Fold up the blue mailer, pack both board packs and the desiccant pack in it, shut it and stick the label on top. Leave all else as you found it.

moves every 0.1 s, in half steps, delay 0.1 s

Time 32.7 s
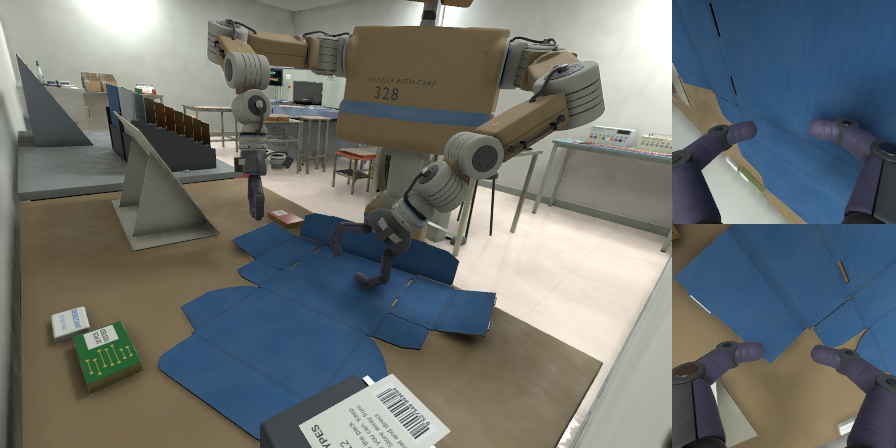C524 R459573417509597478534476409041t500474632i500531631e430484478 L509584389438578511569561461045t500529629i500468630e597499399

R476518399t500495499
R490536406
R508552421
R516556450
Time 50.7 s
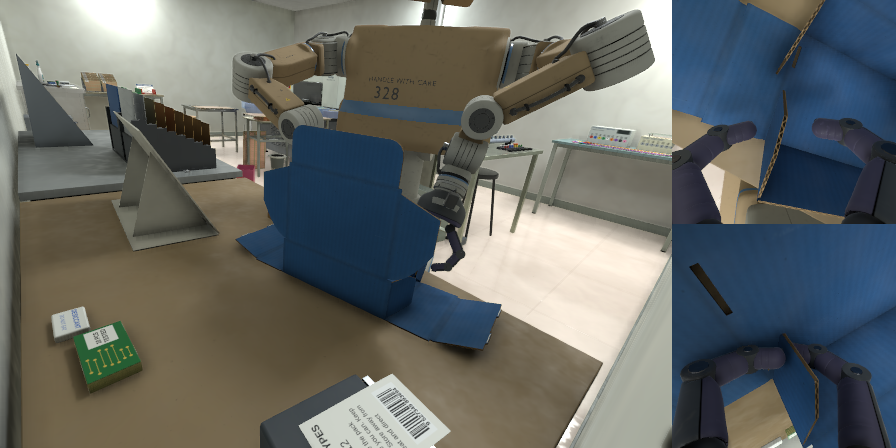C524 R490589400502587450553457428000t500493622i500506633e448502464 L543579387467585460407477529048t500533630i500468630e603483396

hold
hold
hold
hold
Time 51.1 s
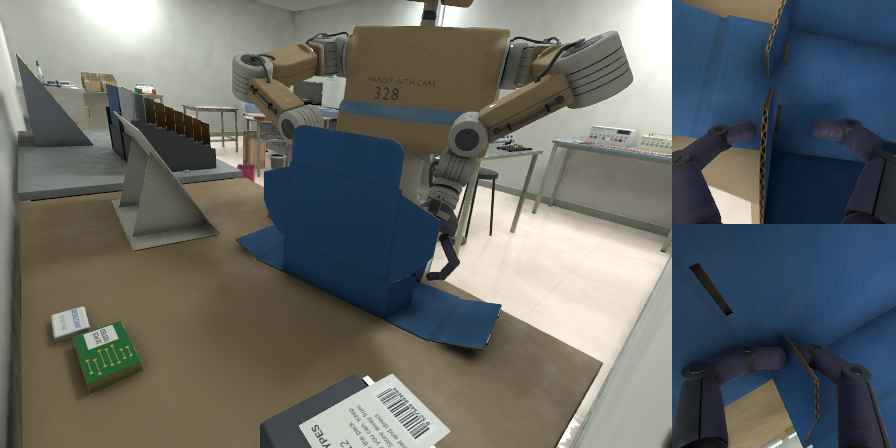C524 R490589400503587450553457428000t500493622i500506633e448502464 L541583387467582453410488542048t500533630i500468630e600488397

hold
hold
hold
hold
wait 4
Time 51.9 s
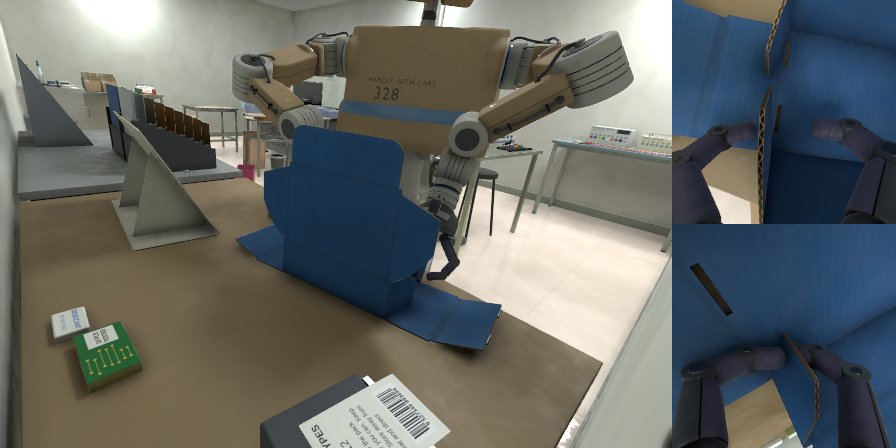C524 R490589400503587450553456428000t500493622i500506633e448502464 L541583387467582453410487542048t500533630i500468630e600488397

hold
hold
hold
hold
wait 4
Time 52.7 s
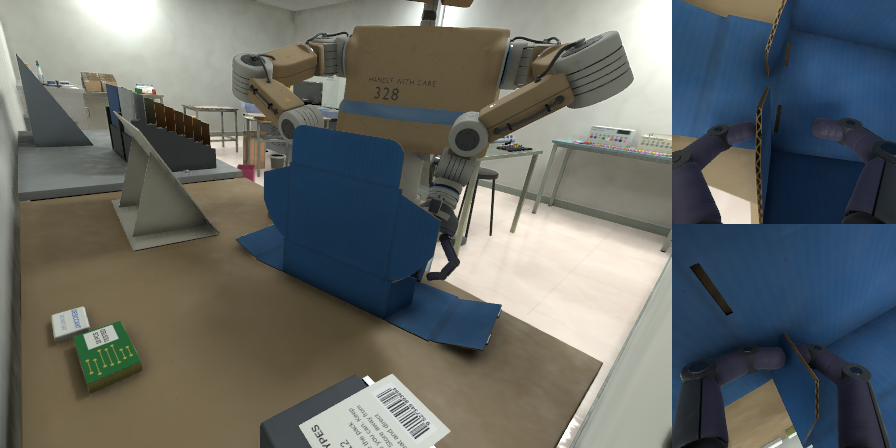C524 R490589400503587450553456428000t500493622i500506633e448502464 L541583387467582453410487542048t500533630i500468630e600488397

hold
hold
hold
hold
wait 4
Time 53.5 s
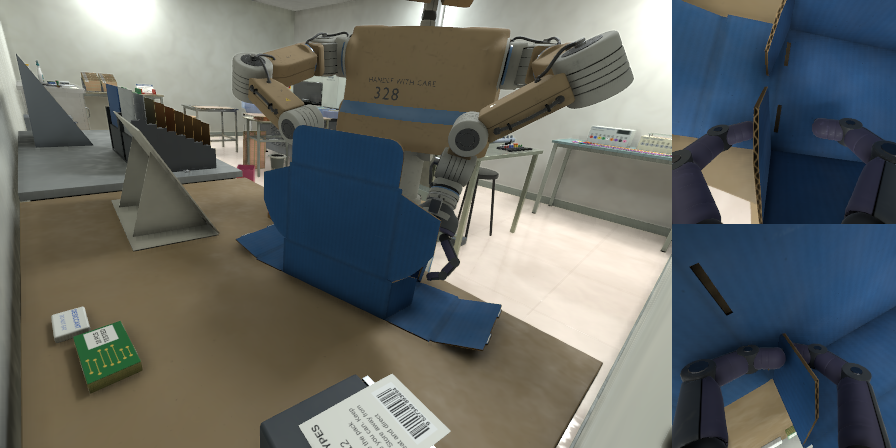C524 R490589400503587450553456428000t500493622i500506633e448502464 L541583387467582453410487542048t500533630i500468630e600488397

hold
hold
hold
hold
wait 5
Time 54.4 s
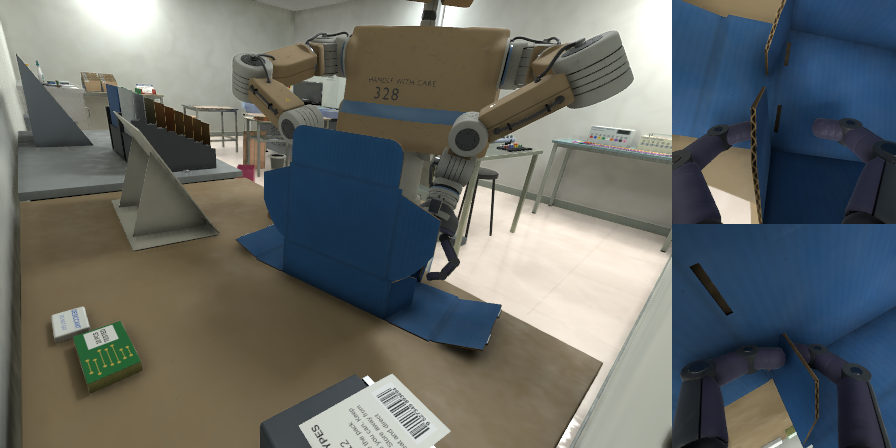C524 R490589400503587450553456428000t500493622i500506633e448502464 L541583387467582453410487542048t500533630i500468630e600488397

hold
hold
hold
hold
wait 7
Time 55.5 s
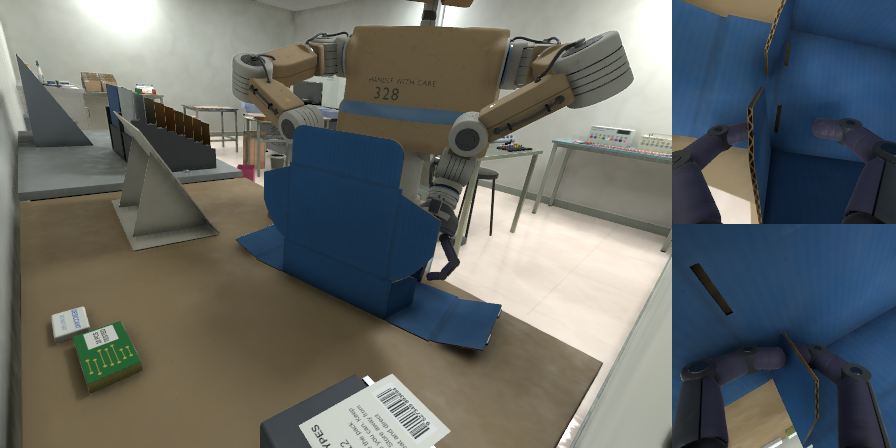C524 R490589400503587450553456428000t500493622i500506633e448502464 L541583387467582453410487542048t500533630i500468630e600488397

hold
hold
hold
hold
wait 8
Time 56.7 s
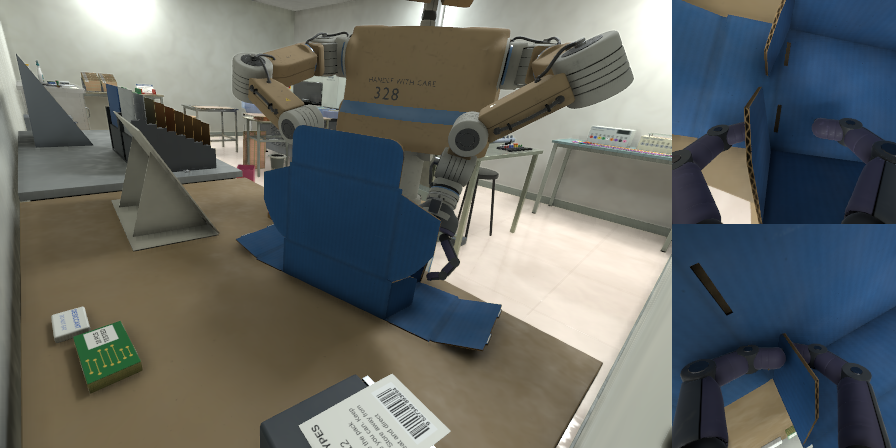C524 R490589400503587450553456428000t500493622i500506633e448502464 L541583387467582453410487542048t500533630i500468630e600488397

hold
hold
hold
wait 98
L508508473485514491500t500496500i500505500e516516498
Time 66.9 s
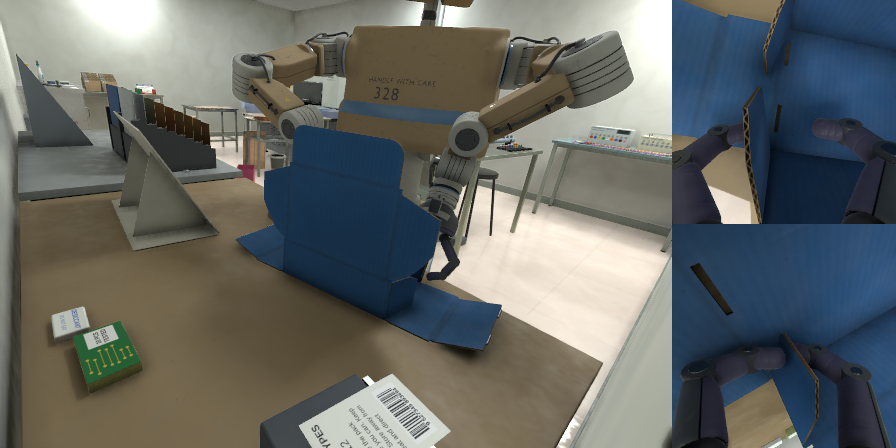C524 R490589400503586450553456428000t500493622i500506633e448502464 L541583387467582453410487542048t500533630i500468630e600488397

L511516448472524487500e528530497
L509518456477518491500i500505500e524528498
L500514477491508496500t500494500i500505500e513522501
L490506486i500505500
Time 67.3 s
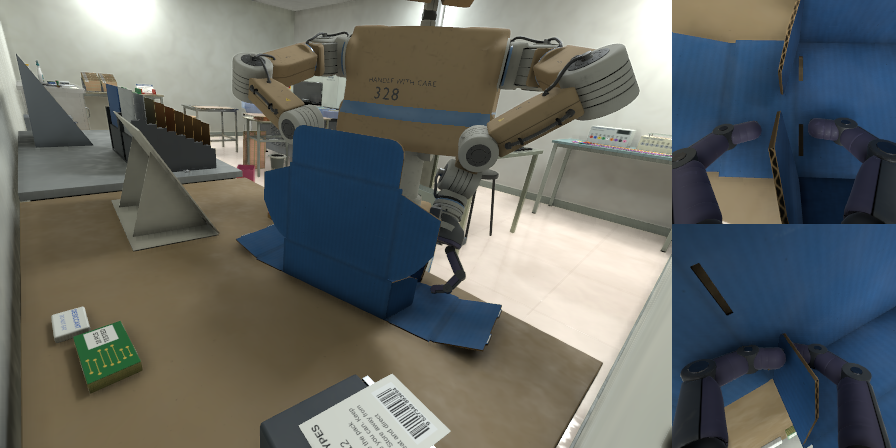C524 R490589400502587450553457428000t500493622i500506633e448502464 L543587379466577446415500553039t500529630i500473630e604493396

L486498485i500505500
L480498480502502499500t500497500i500505500
L477500475501504498500i500505500e496506501
L472502472501510498500t500498500i500505500e501512502
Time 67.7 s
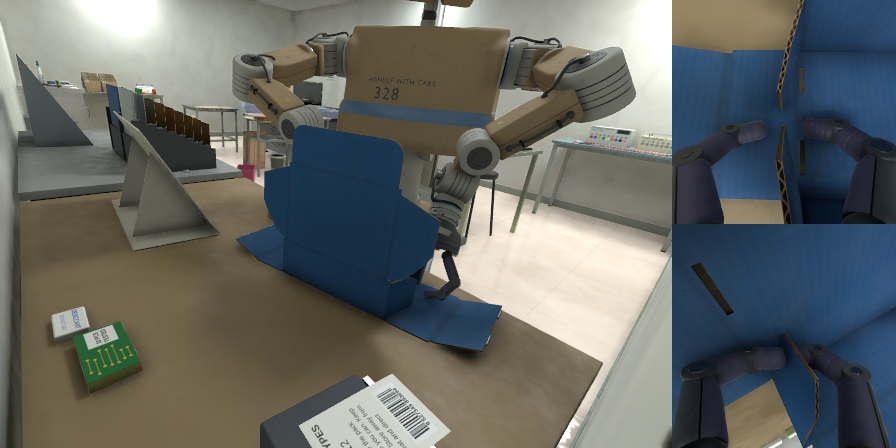C524 R490589400503586450553456428000t500493622i500506633e448502464 L541587376466578447416500554029t500524630i500478630e604494397

L473504476501514498500t500497500i500505500e499508502
L475502482499518496500t500496500i500505500e492500502
L480504493499518496500t500496500i500505500
L485502498499516498500t500496500i500505500
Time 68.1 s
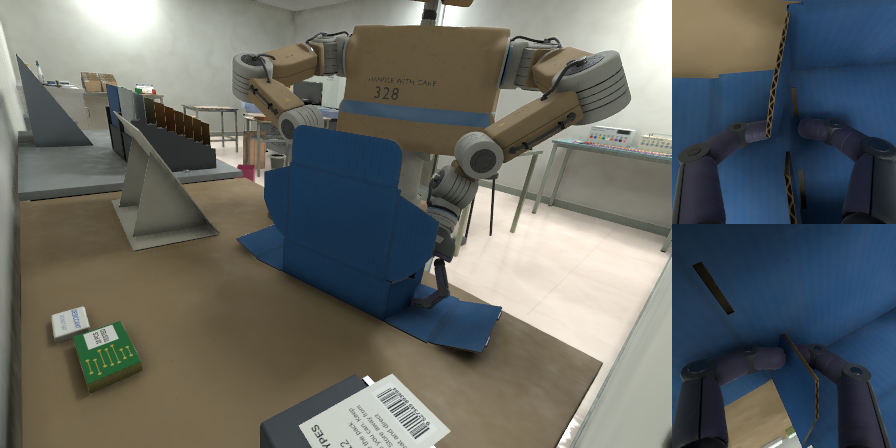C524 R490589400503586450553456427000t500493622i500506633e448502464 L534589370463579451422502563019t500520630i500484630e603495397

L492500500499514498500t500496500i500505500
L497500503499510498500t500496500i500505500
L497500505501508498500t500496500i500505500
L499502504503506497500t500496500i500505500
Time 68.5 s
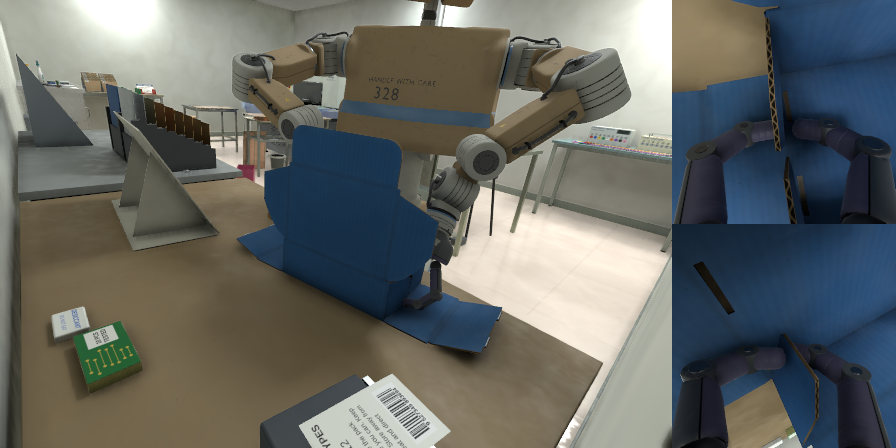C524 R490589400502586450553456427000t500493622i500506633e448502464 L533589370460580455428504570009t500515630i500490630e602494397

L501502504503502497500t500496500i500505500
L501502504501500498500t500496500i500504500
Lt500496500i500501500
L501502502t500498498i500504497
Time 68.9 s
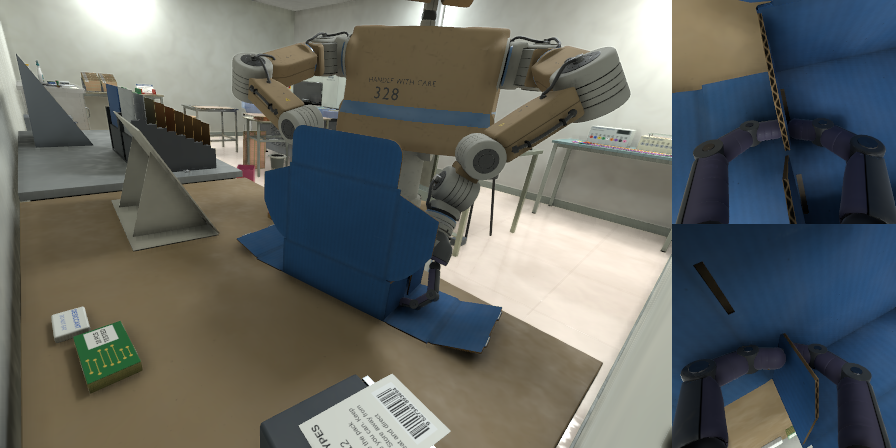C524 R490589400502586450553456427000t500493622i500506633e448502464 L533590371461582457430503571000t500511630i500493631e602494397

Lt500494495i500513491
Lt500490492i500520485
Lt500488492i500521485
hold
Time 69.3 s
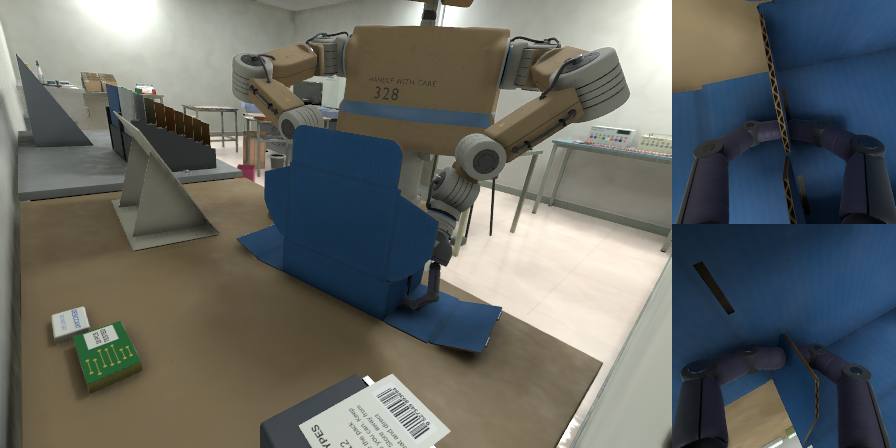C524 R490589400502586450553456427000t500493622i500506633e448502464 L533590371461582457430504571000t500510629i500494630e602494397

hold
hold
hold
hold
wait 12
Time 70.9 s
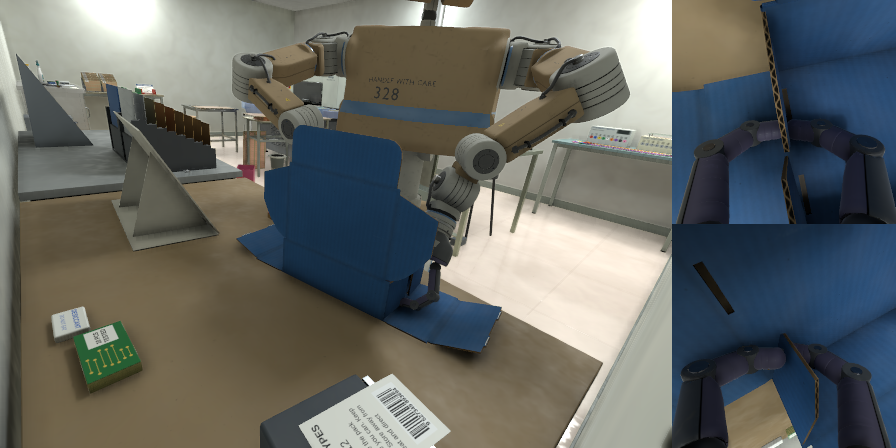C524 R490589400502587450553457427000t500493622i500506633e448502464 L533590371461582457429504571000t500509629i500494630e602494397

hold
hold
Li500521484
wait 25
Lt500489493i500522483
hold
hold
hold
hold
hold
hold
hold
hold
hold
hold
hold
hold
hold
hold
hold
hold
hold
R502510506498498499500 L502500508500498500500
R502504506498494499500 L505500511500496500500
R502504506498490499500 L509500518500494500500
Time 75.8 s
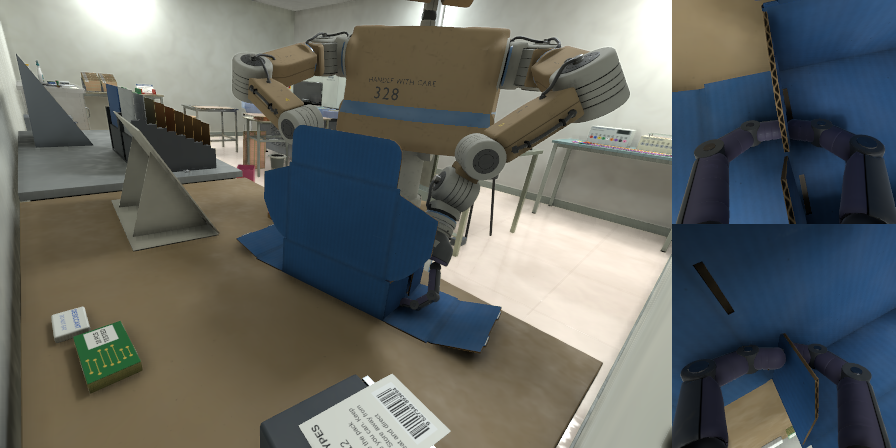C524 R490589400503587450554456428000t500493622i500506633e448502464 L533590371462582457429504570000t500509629i500494630e602494397

R502504506498488499500 L513500526500490500500
R502504506499486498500 L516500531500486500500
R502506506499484498500 L514500531498486501500
R503506505498486501500 L514500529500488500500
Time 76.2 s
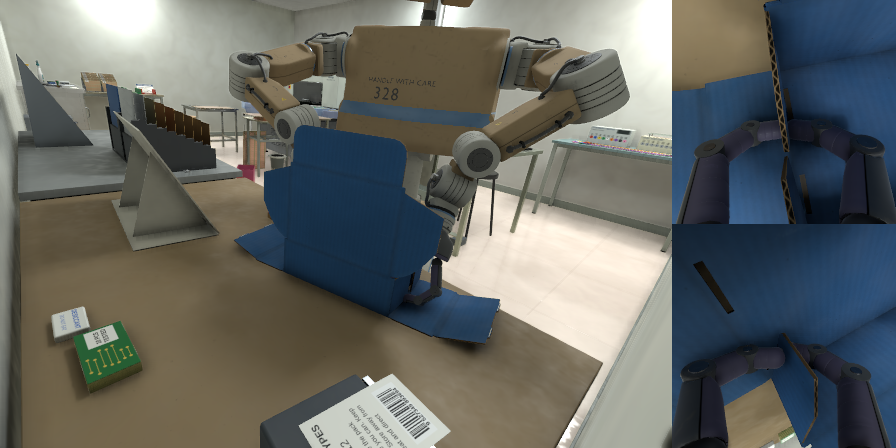C524 R491589401507586450559456432000t500493623i500506634e446501465 L536590374465582454424503565000t500509629i500494630e602495397

R502506506498490501500e498496501 L510500524500490500500
R503506503499494498500 L506500515
hold
hold
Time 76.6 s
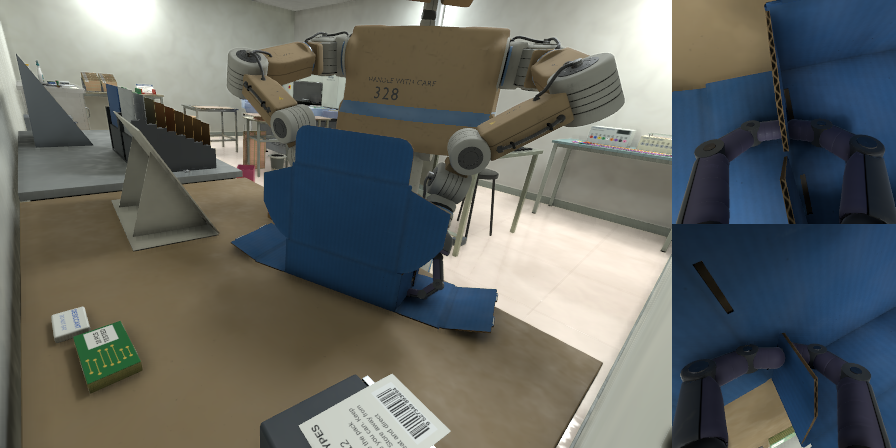C524 R491589401510586451564456437000t500492623i500506634e445499465 L538590378468582452419504559000t500509629i500494630e601496398

hold
R501506502t500502500i500486491 L500512506
Rt500500499i500499500 L500522506
R501500502t500498500i500502500 L502522506t500488492i500521485
R501494502t500496500i500504499
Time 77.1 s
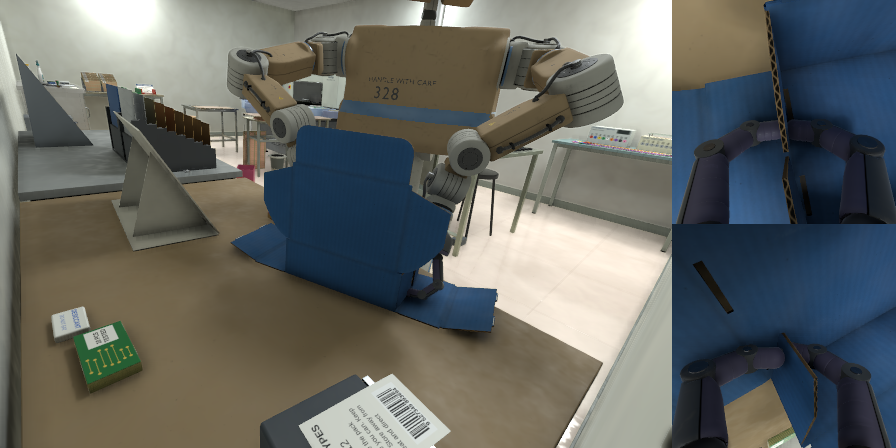C524 R491589401511586451564456437000t500492623i500506634e445499465 L537590378468581451419503559000t500509628i500494630e601496398

R501488502t500488503i500515497
R500484500t500477506i500525497
R500482500t500468514
R501478502t500469512i500514499
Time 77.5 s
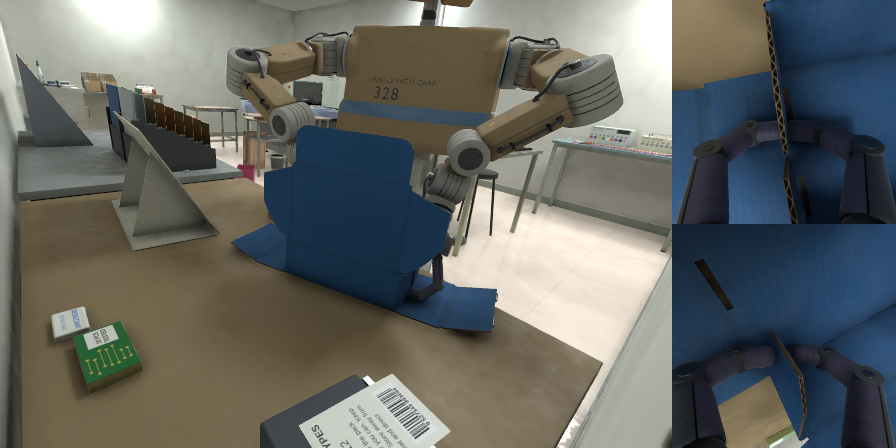C524 R491588402511586451564456437013t500484624i500514633e444499466 L537590378468581452419503559000t500509628i500494629e601496398

R500462506t500488507i500505499
R495446512501496502500t500496503
R487428520500478500500t500506500
R477422529500458500500t500506500
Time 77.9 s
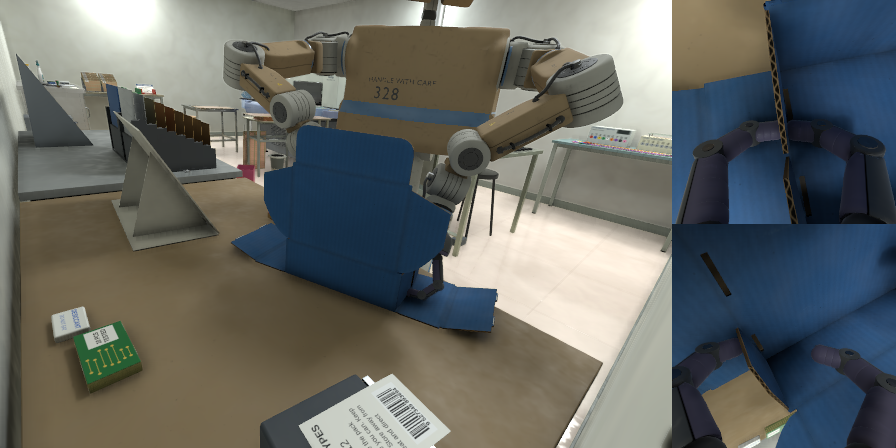C524 R491581402511586450564455437060t500455637i500532631e442494466 L537590378468582452419503559000t500509628i500494629e601496398

R473446532498442507500t500505499
R477478531493434514500t500504497e464470538
R478496528492432517500t500506493e478478526
R480500528490432517500
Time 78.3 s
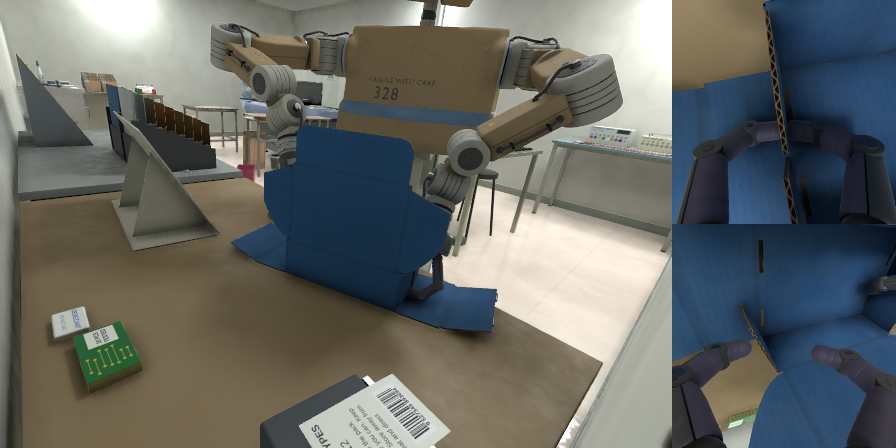C524 R486569408523586455582458462053t500462637i500532631e433485475 L537590378468582452419503559000t500509628i500494629e601496398

R478502528490432519500
R479502530490432519500
R479506532490432519500
R478508533490432519500
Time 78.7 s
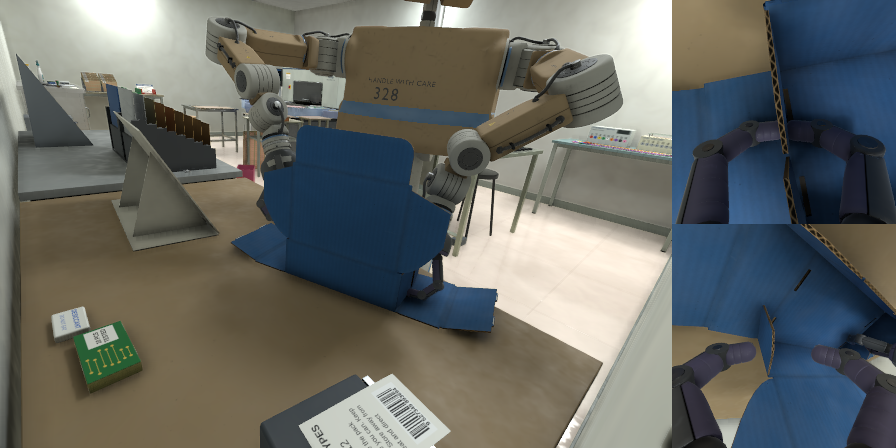C524 R481570415534587464594470515048t500467630i500532631e429482479 L537590378468582452419503559000t500509628i500494629e601497398

R478512533490432519500e500482500
R478516535490432519500
R478520535490436519500
R482522534492442517500e502506499
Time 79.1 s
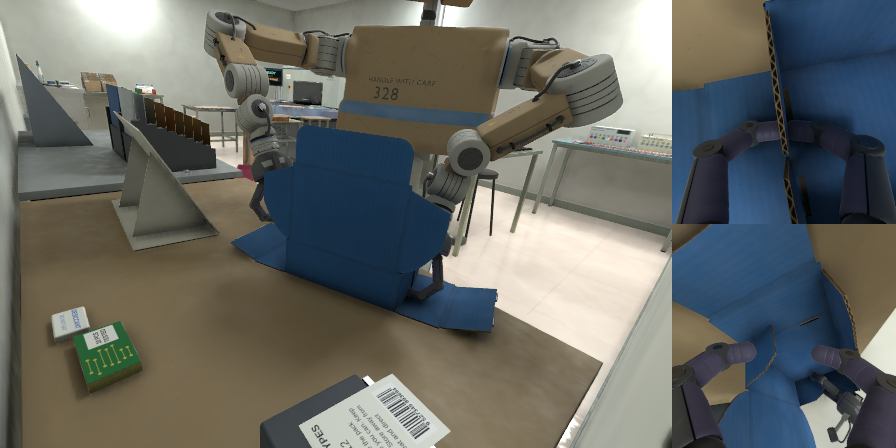C524 R476573422537589475578485561048t500467630i500532631e428479481 L537590378468582452419503559000t500509628i500494629e601496398

R489512520494462510500e498510501
R498504507
hold
R502498501
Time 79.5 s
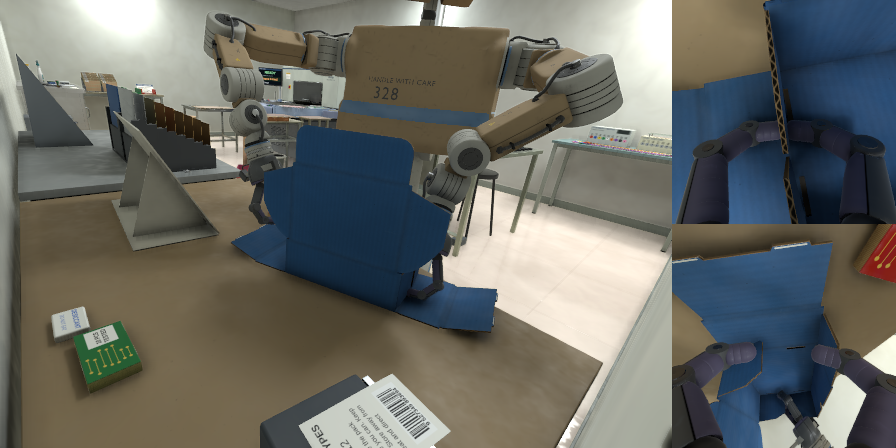C524 R473576426537591481559493581048t500467630i500532631e428480481 L537590378468582452419503559000t500509628i500494629e601496398

hold
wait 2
R501498498
hold
hold
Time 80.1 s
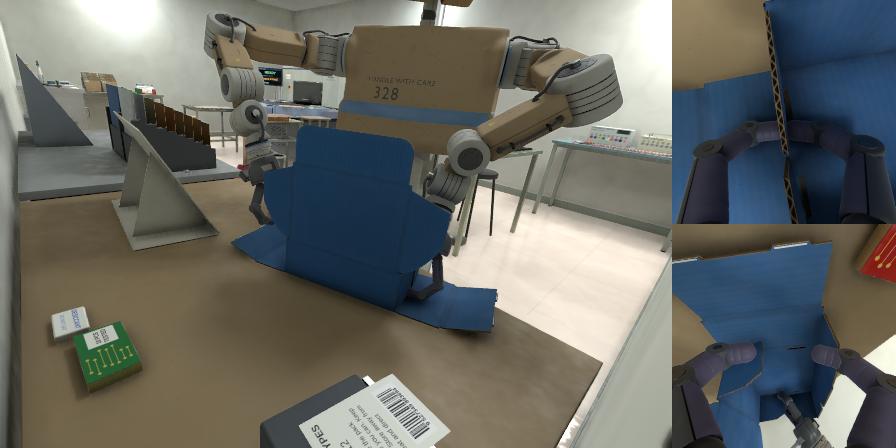C524 R473576426537591481559493581048t500467630i500532631e428480481 L537590378468582452419503559000t500509628i500494629e601496398

hold
R516524537493484504500 L503518505497506495500
R532546566487470507500e484538527 L503518505492512492500
R543540547489478505500e493544514 L502516506487516489500
R545522505496492499500e509530487 L503516505486518485500
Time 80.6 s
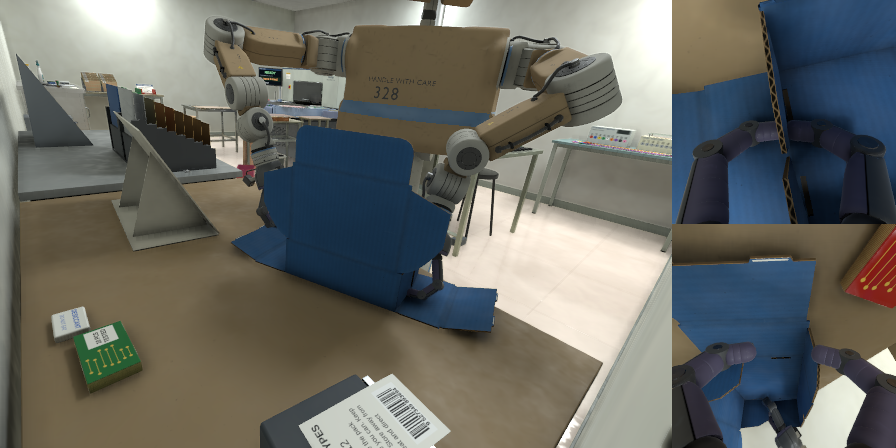C524 R476581433536591481550498587048t500467630i500532631e426484484 L537590378468581451421506561000t500509628i500493629e600496398

R527514468496498493500e515522478 L503516505486520485500e486516508
R500514446495500489500e515520479 L503516505486518487500e493522506
R490510437 L503516505489512490500e495522505
R494510437
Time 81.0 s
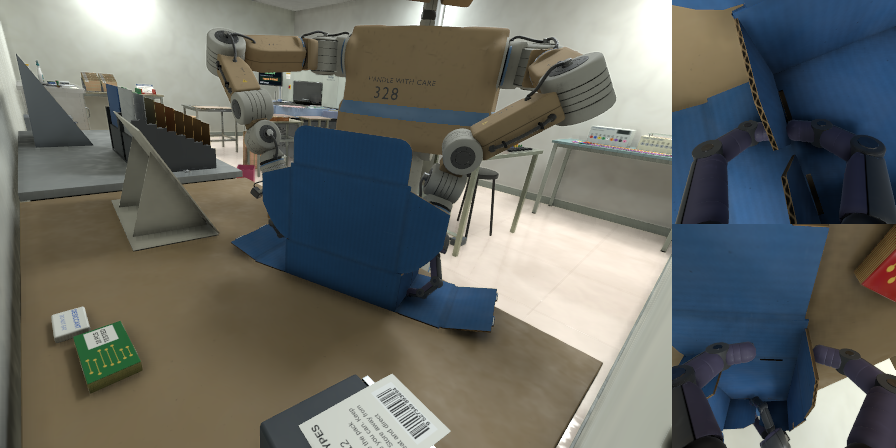C524 R482585430540589479546500589048t500468630i500532631e429489480 L537590378470580448429517568000t500509628i500492630e598496398

R508508434498500501500i500499500
R527508437
R549506444
R564504452
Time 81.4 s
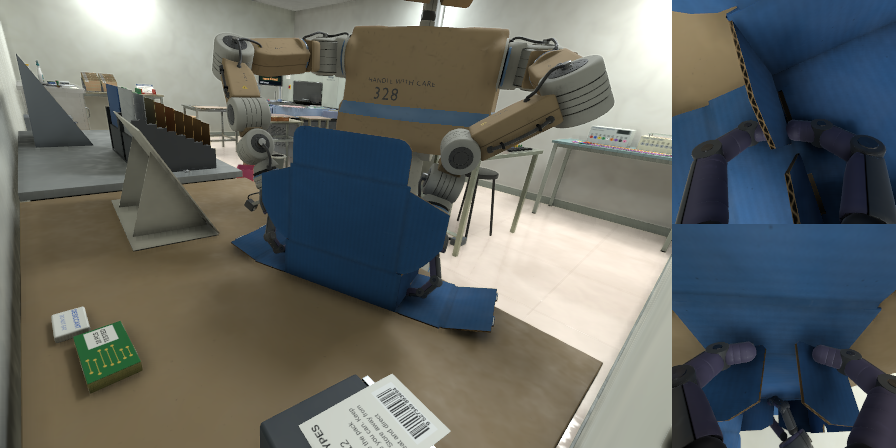C524 R482588417542588479546499589049t500467630i500533631e436493472 L537590378470580447431520569000t500509628i500492630e598497398

R570502459i500499500
R567500464
R555498471
R540498479
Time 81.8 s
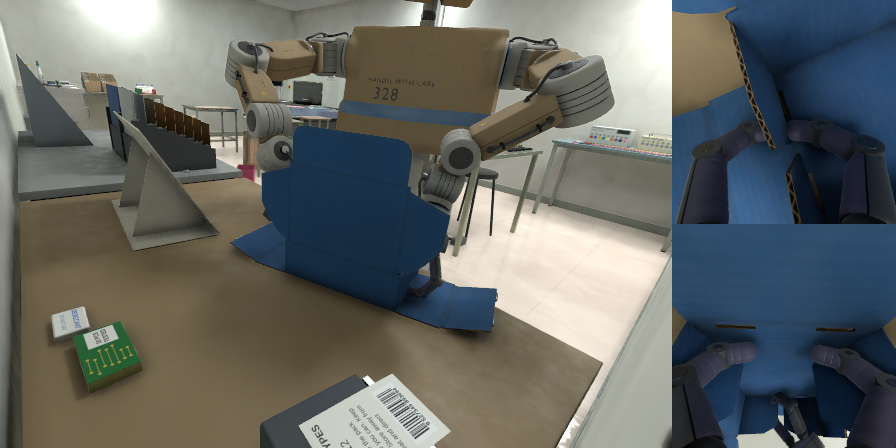C524 R496589406542588478546500589047t500468630i500531630e446496463 L537590378470579447431520569000t500509628i500492630e598497398

R523498492
R509496502
R490494511t500499500
R470490518t500499500
